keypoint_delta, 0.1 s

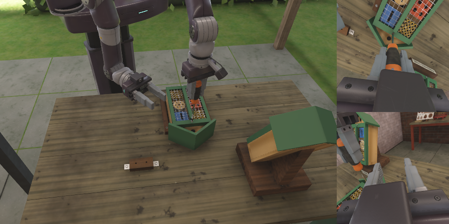R -36 544 586, 72 5 -69, -69 0 -72, 46. L 92 536 614, -1 100 0, 89 1 46, 27. Base. Camera 763, 0 71 70, 100 0 0

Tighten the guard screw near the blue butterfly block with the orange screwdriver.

R500500500 L499494499493500498511501504
